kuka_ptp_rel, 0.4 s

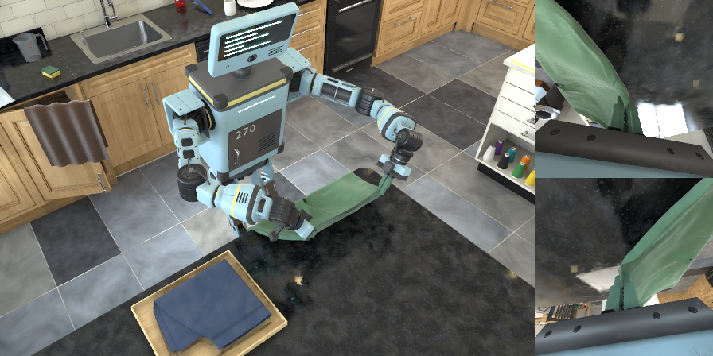R joints 99 31 -93 66 -61 67 -61, 588 -127 1068, 5 55 -83, -100 0 -6, 3. L joints 88 35 -70 62 -75 81 -68, 594 201 1069, 4 -55 -83, 100 -2 6, 3. Torso joints 511. Base. Camera 1294 -764 2229, -60 40 -69, 59 81 -4

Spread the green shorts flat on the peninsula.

R: PTP_REL {A1 -0.48, A2 -1.33, A3 0.16, A4 -2.83, A5 0.45, A6 0.78, A7 -1.39}
R: GRIP(3.4)
L: PTP_REL {A1 0.17, A2 -1.46, A3 -0.14, A4 -3.04, A5 0.05, A6 0.47, A7 -1.46}
L: GRIP(0.3)
SET_base({forward 22.2, left 0.0, turn_left 0.00})
